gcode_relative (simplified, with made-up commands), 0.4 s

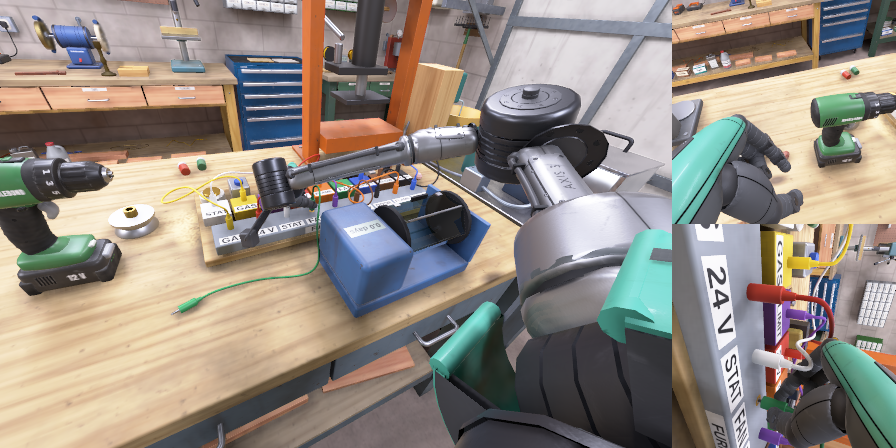R 541 -352 72, 1 -78 -63, 100 3 -3, 1, tips 16 35 124, 16 56 126, 7 45 64, -10 43 56, -22 42 51. L 536 265 285, -6 -48 -88, -99 10 1, 10, tips 15 -28 125, 15 -65 126, 7 -43 74, -10 -40 66, -22 -39 59. Base. Head -39 33. Camera 123 -56 410, 58 -54 -61, -63 -77 8

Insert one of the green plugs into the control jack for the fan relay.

T1 G91 G1 X-2.2 Y0.1 Z-9.9 A0.0 B0.0 C0.0 S0.0
T1 M100 (thumb) 0.9 3.8 -1.6
T1 M100 (index) 1.0 -3.6 -2.6
T2 G91 G1 X0.0 Y0.0 Z0.0 A0.0 B0.0 C0.0 S10.0
